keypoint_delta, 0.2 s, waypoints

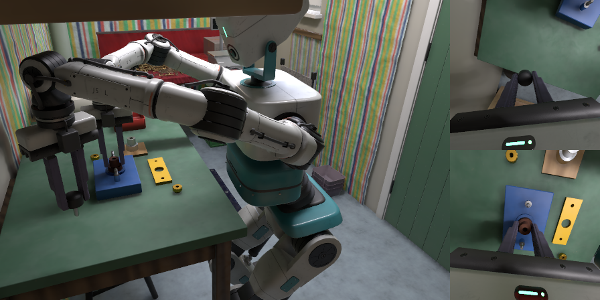R -313 493 886, 0 100 0, 94 0 35, 33. L -303 417 592, -1 100 0, 65 0 76, 35. Base. Camera 561, 0 46 89, 100 -1 0

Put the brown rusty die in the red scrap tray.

R501500500515499506482499494 L499499500494500492508501509 B500500499
